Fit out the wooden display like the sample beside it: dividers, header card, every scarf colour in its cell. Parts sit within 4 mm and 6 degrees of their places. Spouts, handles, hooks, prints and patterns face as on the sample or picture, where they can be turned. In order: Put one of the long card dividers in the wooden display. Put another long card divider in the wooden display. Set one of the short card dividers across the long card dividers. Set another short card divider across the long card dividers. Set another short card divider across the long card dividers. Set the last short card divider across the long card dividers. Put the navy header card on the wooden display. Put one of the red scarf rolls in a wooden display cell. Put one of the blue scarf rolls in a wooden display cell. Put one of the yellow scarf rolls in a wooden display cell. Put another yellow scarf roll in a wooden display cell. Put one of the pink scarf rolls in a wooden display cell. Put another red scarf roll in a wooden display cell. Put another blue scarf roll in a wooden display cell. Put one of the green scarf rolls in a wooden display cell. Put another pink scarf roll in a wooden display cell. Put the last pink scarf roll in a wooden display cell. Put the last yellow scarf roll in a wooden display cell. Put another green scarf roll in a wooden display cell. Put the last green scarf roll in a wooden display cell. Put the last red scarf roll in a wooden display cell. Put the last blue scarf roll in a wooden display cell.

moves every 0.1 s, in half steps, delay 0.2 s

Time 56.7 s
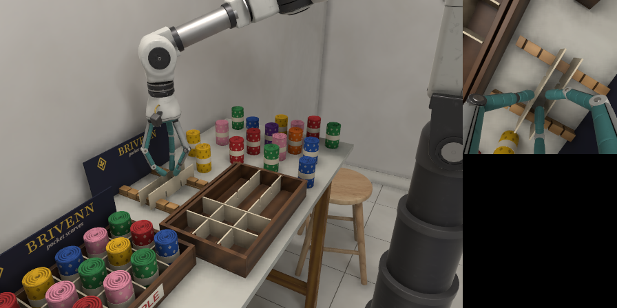C527 R460618453500600500415500552020t500484699i514508699m485508699e538515484

R503528497
R500516497500500500500
hold
hold
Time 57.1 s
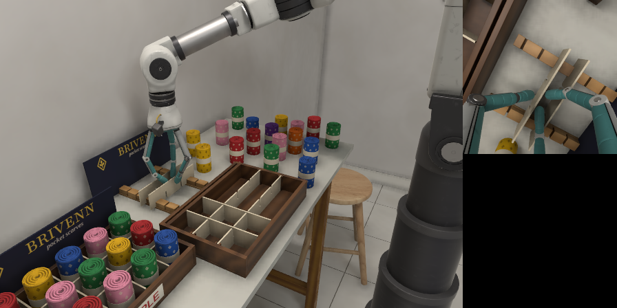C527 R460623453500600500415500552020t500484699i514508699m485508699e538518483

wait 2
Rt500504500i496498500m504498500
hold
Rt500504500i496498500m504498500
Rt500504500i496498500m504498500
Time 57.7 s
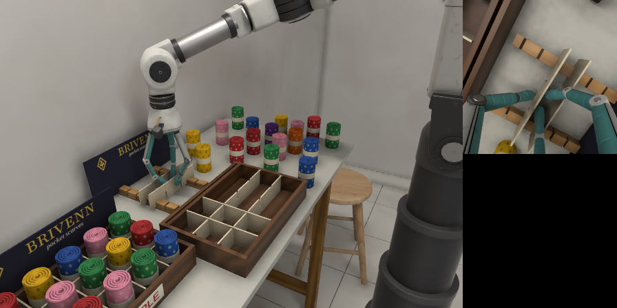C527 R460624453500600500415500552018t500485699i513508699m486508699e538519482

Rt500504500i496498500m504498500
Rt500504500i496498500m504498500
Rt500499500i496497500m504498500
Rt500499500i496497500m499500500
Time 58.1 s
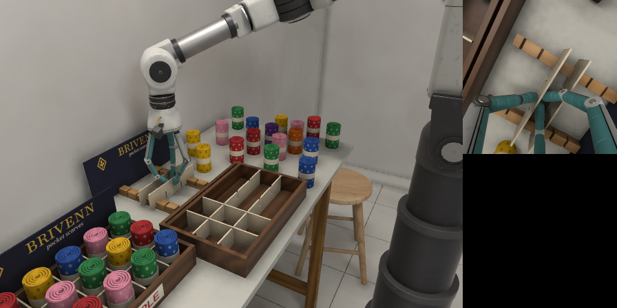C527 R460624453500600500415500552008t500490699i509505699m491505699e538519482

Ri496497500m499500500
Rt500515495i484491492m517490492
Rt500528488i469482481m534481481
Rt500537481i458475470m544475471
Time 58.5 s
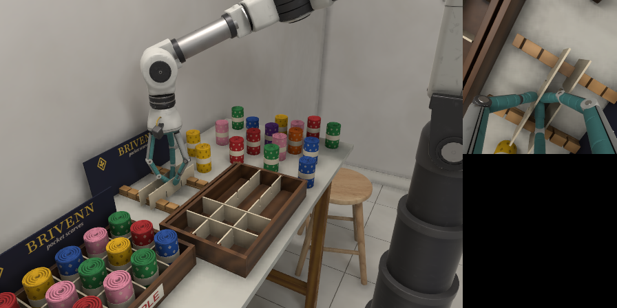C527 R460624453500600500415500552004t500489700i505503700m492504700e538519482

R501490499
R501478499
R508456494500506500500
R521432489500518500500
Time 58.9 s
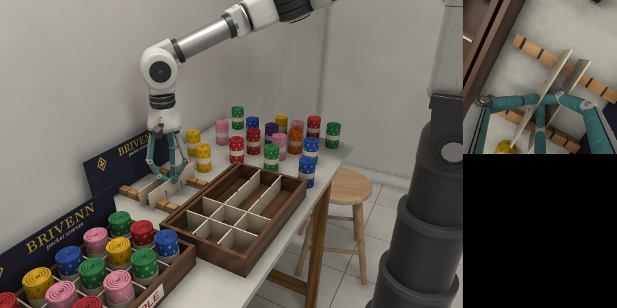C527 R460624453500600500415500552000t500494698i502503699m496503698e538519482

R543422480500540500500
R572430469500564500500
R593452461500586500500
R607472455499596499500
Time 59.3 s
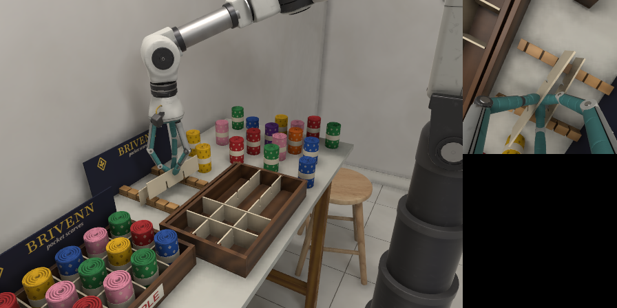C527 R463616452500600500419500559000t500494697i502504699m496503698e540513487

R610486452499602499500
R610494452500602497500
R610498452500602497500
R610500452500602497500
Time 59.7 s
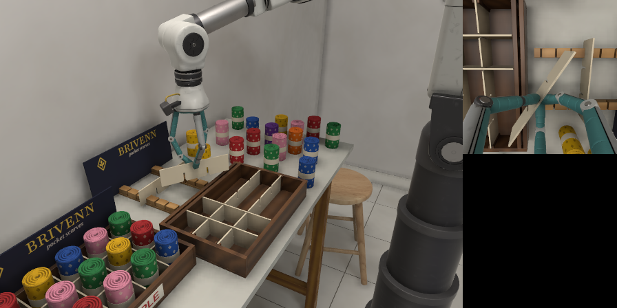C527 R479609445499600500458500591000t500494697i502504699m496503698e547509497

R606502453499598499500e534506528
R600502456499592499500
R582504464499578499500
R560506474501558499500
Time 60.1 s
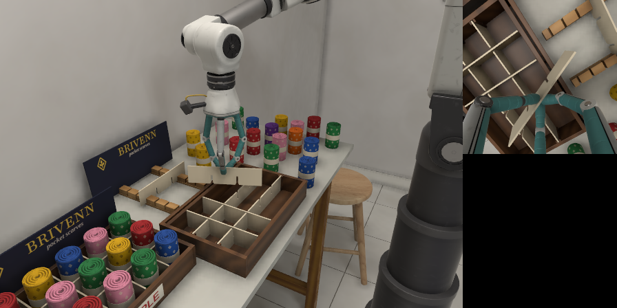C527 R497610438499600500515500599000t500494697i502504699m495503698e552510502

R536508482501536499500
hold
hold
hold
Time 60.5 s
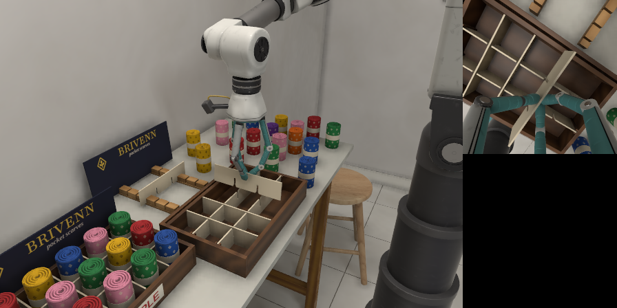C527 R508611433499600500550500587000t500494697i502504699m495503698e555512503

R501498499
hold
hold
R500498494506496500500
R498498493513494501500
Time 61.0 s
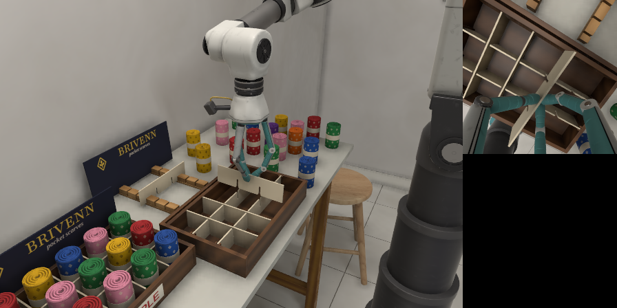C527 R509611433500600500552500585000t500494697i502504699m495503698e555512503

R500500492519492504500
R500500492520492502500
R500506494514494502500
R498510496
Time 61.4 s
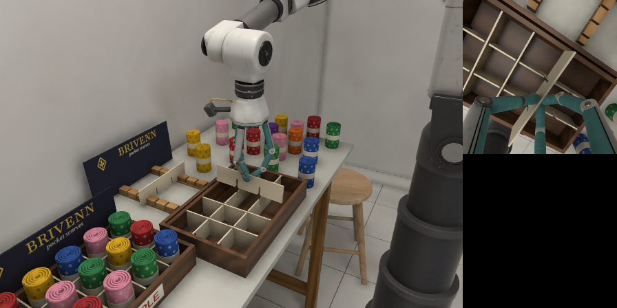C527 R509611432499600507549495587000t500494697i502504699m495503698e552511501

R504514496
R507514495
R507512495
R504510496500500497500
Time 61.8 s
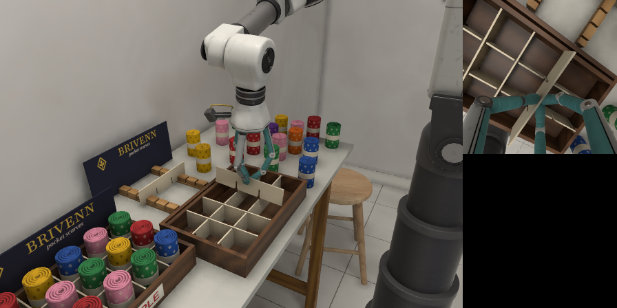C527 R509613432498599511548491587000t500494697i502504699m495503698e549512498

R497510497497500494500
R496510499494500492500
R496506499
hold
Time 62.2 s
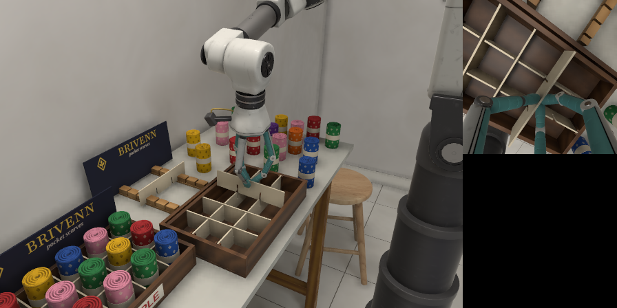C527 R509615432499599511547491588000t500494697i502504699m496503698e549513498

hold
R500500497
hold
hold
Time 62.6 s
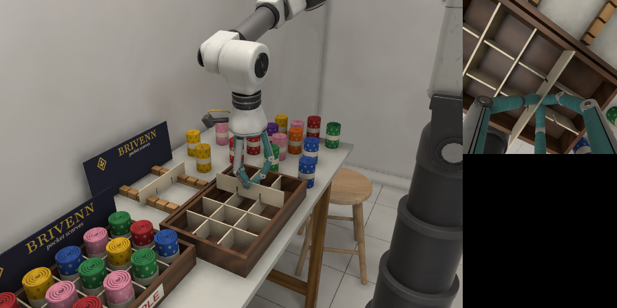C527 R509616432502600508547492588000t500494697i502504699m496503698e550514498

hold
R499508499500500497500
R499520499498500496500
R500532500
R500536500
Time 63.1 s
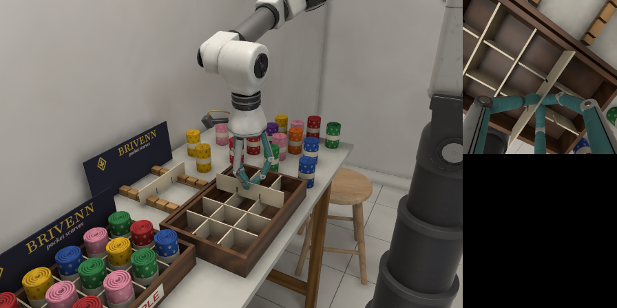C527 R509617432502600508547491588000t500494697i502504699m496503698e550514498

R501534499
R500530497
R503524497
R500516497
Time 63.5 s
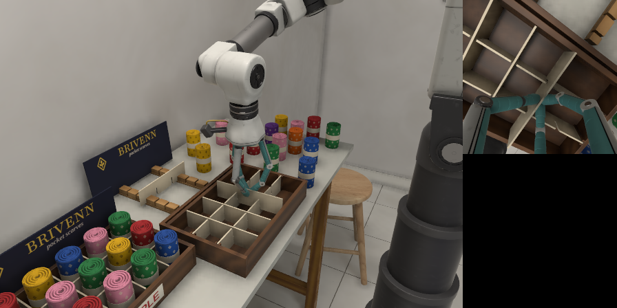C527 R508621432504600508547491588000t500495697i502504699m496504698e550517497

hold
hold
hold
hold
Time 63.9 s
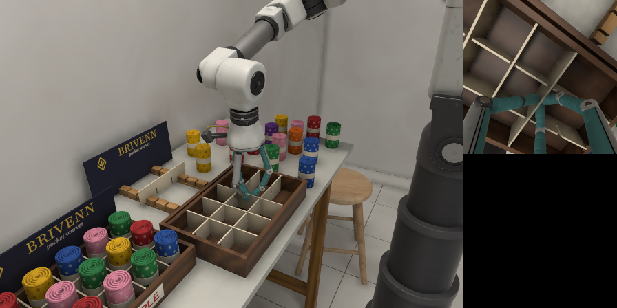C527 R508625432504600508547491588000t500495697i502504699m495504698e550519496

R501500499t500517493i478486488m523486488
Rt500501500i500500501m500500501
Rt500499500i501500500m499500500
Rt500499500i501500500m499500500
Rt500499499i501500499m499500499
Rt500498499i502501499m499501499
Rt500492501i510504500m494503500
Rt500489502i511504500
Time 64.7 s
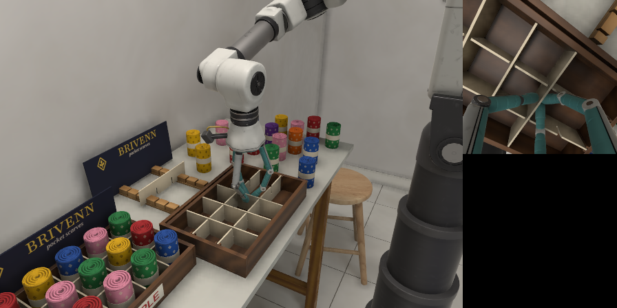C527 R509625432504600508547491588004t500491697i504506699m493505699e550519496

Rt500494502i507502501m495502501
Rt500500501i505501501
R499492499i505500501
R499480499i505500501
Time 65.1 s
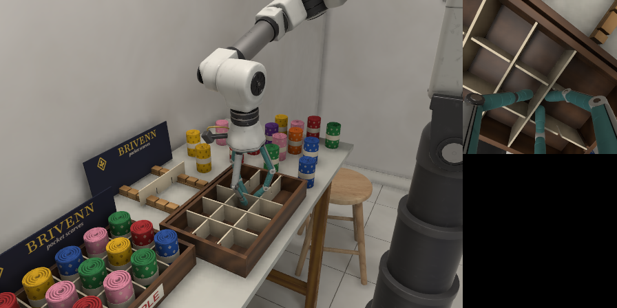C527 R509625432504600508547491588019t500482699i512509699m487508699e550519496

R489466503500492500500m499500500
R472454510499476499500
R443456524499454499500i501500500
R414468537496432499500i499500500
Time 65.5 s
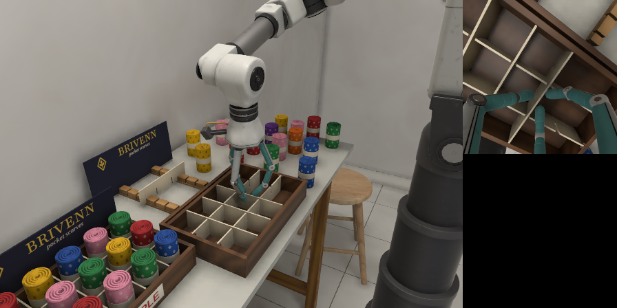C527 R508622433504600508545492589021t500483699i515508700m486508700e550518497

R393484545494416497500
R382492551494406497500
R378496553493402499500i499500500
R376496554494402500500
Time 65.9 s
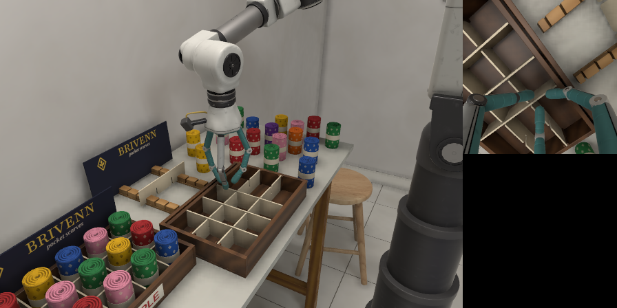C527 R494617439502600506509494599021t500483699i515508700m485508700e548512497

R376498554494402500500
R379498554494402500500
R386498550494408500500
R398498545494416500500
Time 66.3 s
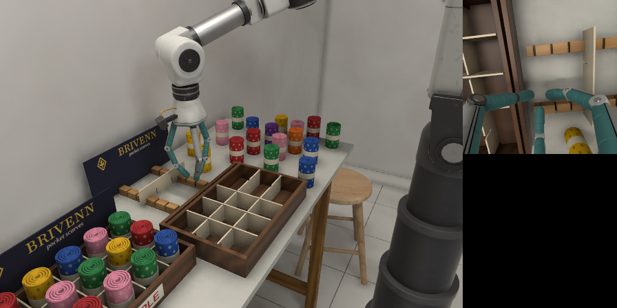C527 R473617448501600503455498589021t500483699i515508700m485508700e543512492

R419498534496432502500
R442498525499450501500
R465496514499470501500
hold
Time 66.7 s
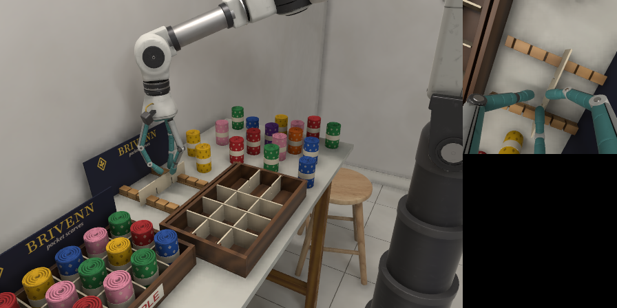C527 R458617455501600500423501563021t500483699i515508700m485508700e537515483

R496498502501494501500
hold
hold
R501498496500500500500
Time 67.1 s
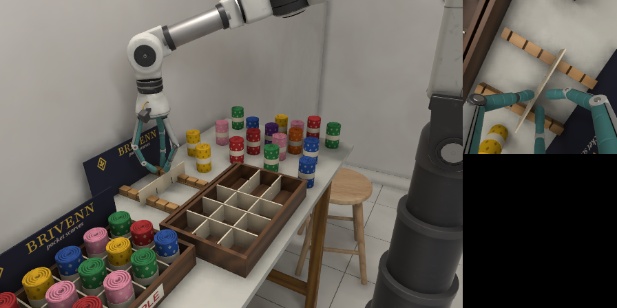C527 R453617457501600499415501552021t500483699i515508700m485508700e535515479

hold
hold
R503504497
R503512497
R503526497
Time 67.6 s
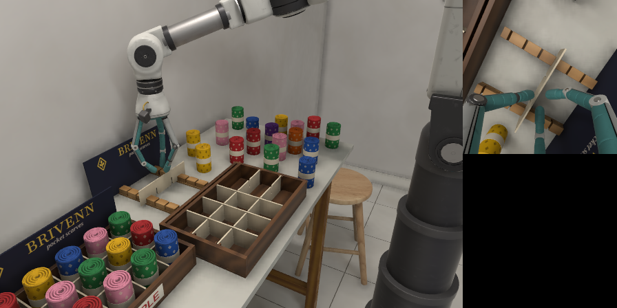C527 R453617457500600500415501552021t500483699i515508700m485508700e535515479

R501534496
R500534497
R501526499
R501516499
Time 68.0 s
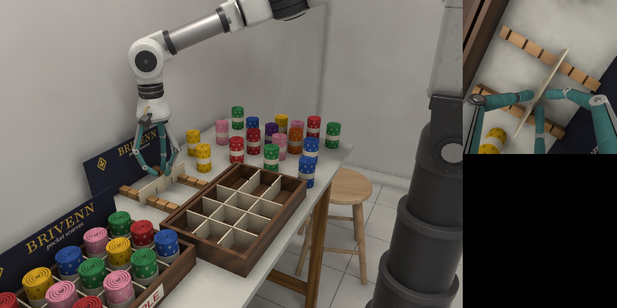C527 R453621457501600499415501552021t500483699i515508700m485508700e535517478

hold
hold
hold
Rt500502500i497499500m503499500
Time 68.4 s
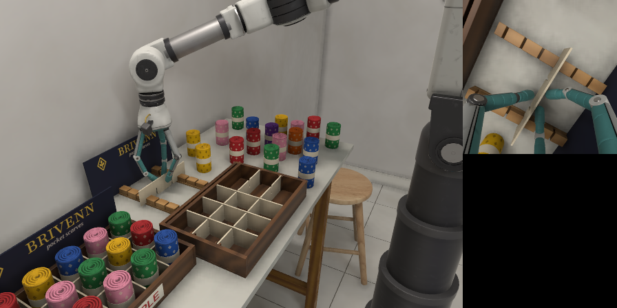C527 R453624457501600499415501552021t500483699i515508700m485508700e534520477

Rt500505500i495498500m504498500
Ri496497500m504498500
Rt500505500i496497500m504497500
Rt500505500i496497500m504497500
Rt500505500i495498500m504497500
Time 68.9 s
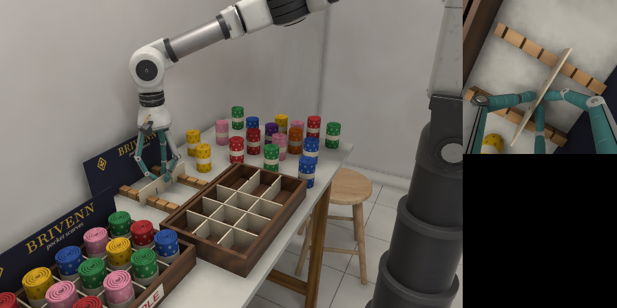C527 R453624457501600500415501552012t500488699i510506700m489506700e534520476

Rt500499500i495497500m505497500
Rt500499500i500500499m505497500
Rt500503499i498498499m502499499
Rt500518494i482489491m518490491
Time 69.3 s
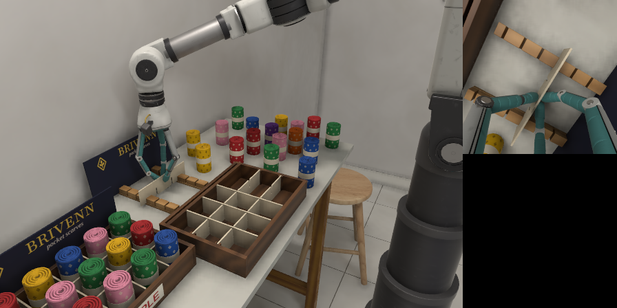C527 R453624457500600500415501552004t500491700i506504700m493504700e534520477

Rt500530486i465480480m533480479
Rt500537480i456474470m544474469
R503494497t500536481m543474470
R501484499
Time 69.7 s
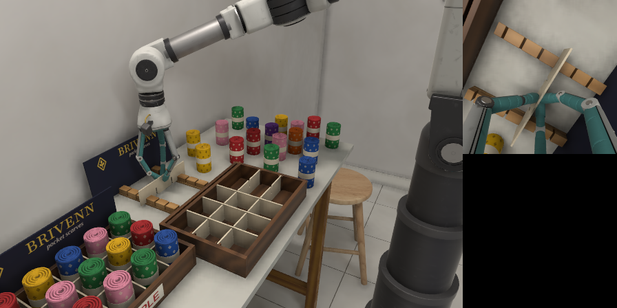C527 R453624457500600500415501552000t500493699i504504699m496504699e534520477

R503466497501502501500m542474471
R518442495501512501500
R542424490500528500500
R579426486500554500500
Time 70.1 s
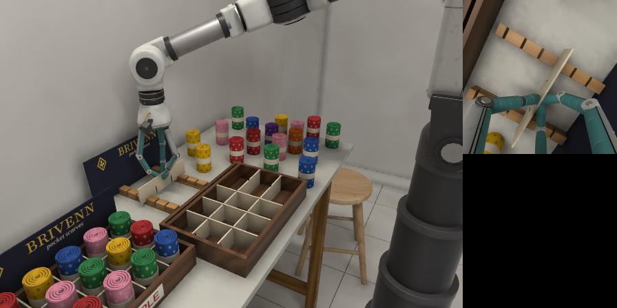C527 R453623457500600500415500552000t500495698i503504699m497504699e535519478

R611442480499576499500
R635466475499592499500
R643480472499600499500
R647490470500604497500
